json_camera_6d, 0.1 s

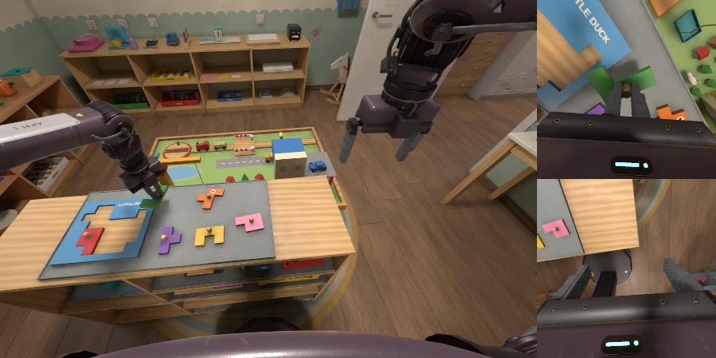R 216 -49 418, 1 65 76, 100 -3 2, 110. L -375 48 673, 0 65 76, 58 -62 53, 13. Base. Camera 624, -1 -65 -76
{"right": {"position": [0.216, -0.049, 0.418], "rotation": [-0.038, -0.756, 0.654, 0.999, -0.033, 0.020], "gripper": 0.110}, "left": {"position": [-0.375, 0.048, 0.673], "rotation": [-0.816, -0.437, 0.378, 0.578, -0.619, 0.531], "gripper": 0.013}, "base": [0.000, 0.000, 0.000]}

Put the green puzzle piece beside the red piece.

{"right": {"position": [0.216, -0.049, 0.418], "rotation": [-0.038, -0.756, 0.654, 0.999, -0.032, 0.021], "gripper": 0.110}, "left": {"position": [-0.414, 0.063, 0.661], "rotation": [-0.561, -0.624, 0.544, 0.828, -0.424, 0.367], "gripper": 0.000}, "base": [0.000, 0.000, 0.000]}
